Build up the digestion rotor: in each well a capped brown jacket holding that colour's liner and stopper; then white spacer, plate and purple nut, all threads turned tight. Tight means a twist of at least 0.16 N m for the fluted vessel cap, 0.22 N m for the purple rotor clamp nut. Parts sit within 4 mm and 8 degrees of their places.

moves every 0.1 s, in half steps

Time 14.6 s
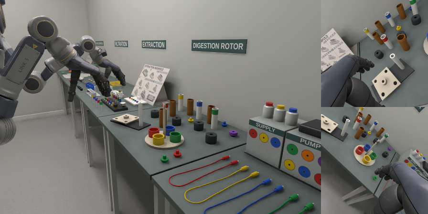C517 R440543430500600500576500565096t515488623i521606624m504606625r487607622l472604602e389555383 L440554532500600500424500435096t515512623i521394624m504394625r487393622l472396602e355544500

R497500500 L497498500
R497504500e501506498 L497504500
R497518500e501518498 L497518500e500518500
R496534499e496536505 L497536500e500534500
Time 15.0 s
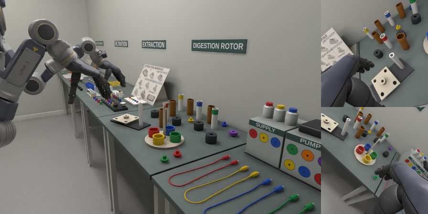C517 R440545430500600500576500565096t515488623i521606624m504606625r487607622l472604602e389556383 L440556532500600500424500435096t515512623i521394624m504394625r487393622l472396602e354545500

R497546498e488546513 L497546500e498544499
R498550499e481548518 L497548500e496544499
R497546500e489544512 L498544499e497542500
R497534500e510538490 L498534499e502538501
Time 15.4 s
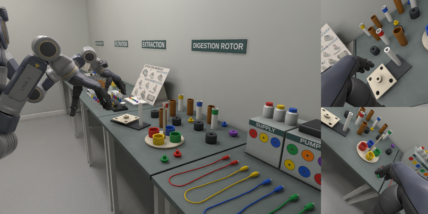C517 R439557430500600500576500565096t515488623i521606624m504606625r487607622l472604602e385567386 L440567532500600500424500435096t515512623i521394624m504394625r487393622l472396602e354555499

R496520499e530526470 L497518500e506530502
L498504499
R498500499
hold
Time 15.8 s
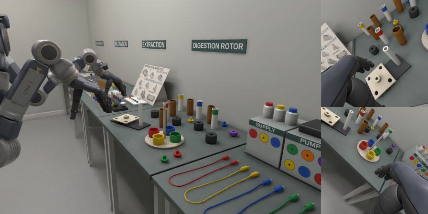C517 R440558430500600500576500565096t515488623i521606624m504606625r487607622l472604602e389570383 L440569532500600500424500435096t515512623i521394624m504394625r487393622l472396602e355559500

hold
hold
hold
R502500501500498500500
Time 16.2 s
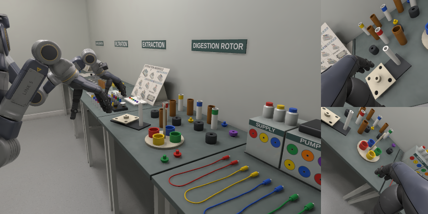C517 R440558430500600500576500565096t515488623i521606624m504606625r487607622l472604602e389570383 L440569532500600500424500435096t515512623i521394624m504394625r487393622l472396602e355559500

R506500502498496499500e512494484
R514502505498492499500e518488473
R521504506500490497500e523484463
R525506507498488496500e531478456
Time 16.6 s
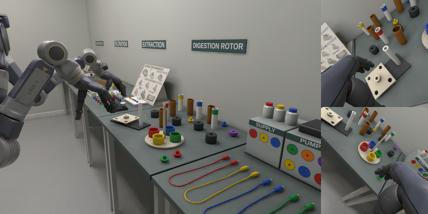C517 R444559432501600499572500570096t515488623i521606624m504606625r487607622l472604602e393567377 L440569532500600500424500435096t515512623i521394624m504394625r487393622l472396602e355559499

R530506507497486498500e539470449
R533506510497486500500e544462445
R537506508499488502500e546454442
R539506505499488502500e547446441
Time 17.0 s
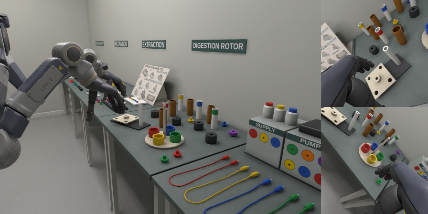C517 R452561433501600497564502577096t515488623i521606624m504606625r487607622l472604602e402559366 L440569532500600500424500435096t515512623i521394624m504394625r487393622l472396602e355558500

R542504504499490502500e549440442
R546500502500494500500e550432447
R547494498502496501500e547428451
R548490496e544424458
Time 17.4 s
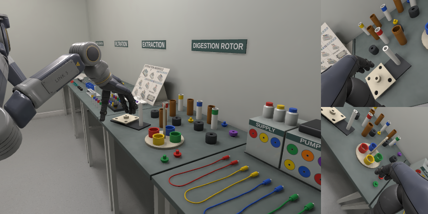C517 R462561433499600496560503580096t515488623i521606624m504606625r487607622l472604602e413544354 L440569532500600500424500435096t515512623i521394624m504394625r487393622l472396602e355559500

R549486495502502501500e541422466
R549482495502504501500e538426473
R548478493503506500500e531430479
R542478494504506498500e525434484
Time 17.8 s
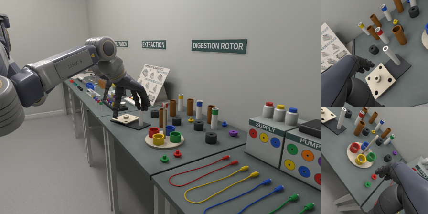C517 R474557432498600498563503578096t515488623i521606624m504606625r487607622l472604602e422528347 L440569532500600500424500435096t515512623i521394624m504394625r487393622l472396602e355559500

R538478493504506498500e518444486
R531478496502504497500e516456492
R522482497502504497500e511468496
R511488498e505480496
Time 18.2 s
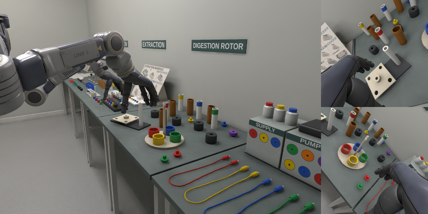C517 R480553432500600500565500576096t515488623i521606624m504606625r487607622l472604602e425517345 L440569532500600500424500435096t515512623i521394624m504394625r487393622l472396602e355559500

R503494500
hold
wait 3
R496498499
R493496500
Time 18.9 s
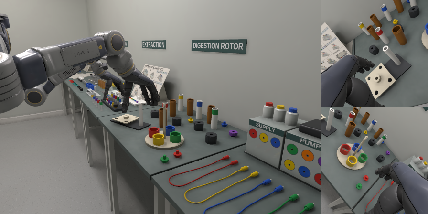C517 R481553431500600500565500576096t515488623i521606624m504606625r487607622l472604602e425516345 L440569532500600500424500435096t515512623i521394624m504394625r487393622l472396602e355559500

hold
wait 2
L497498500
L498492503500500497500
L502478507500500493500e503494512
